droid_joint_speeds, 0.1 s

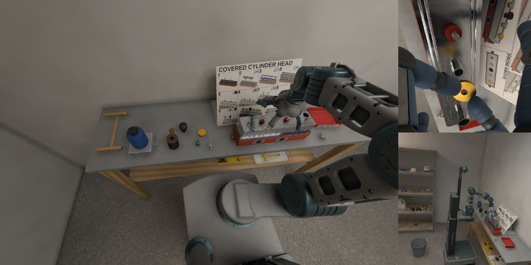R joints 99 -92 -9 126 12 45 35, 362 -261 169, 26 -19 -95, 58 -76 31, 18, tips 0 -19 127, 98 0 155, 0 19 128, -98 0 155. Torso joints 589. Base. Head -10 58. Camera 7 151 696, 52 -9 -85, -17 -99 0

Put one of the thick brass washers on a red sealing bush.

[-0.13, 0.87, 0.61, -0.85, -0.45, 0.90, -0.43, 0.98, 0.000, 0.000, 0.000, 0.000, 0.000, 0.000, 0.000, 0.000, 0.000, 0.000, 0.000, 0.000, 0.000, 0.000, 0.000, 0.00, 0.00, 0.00]
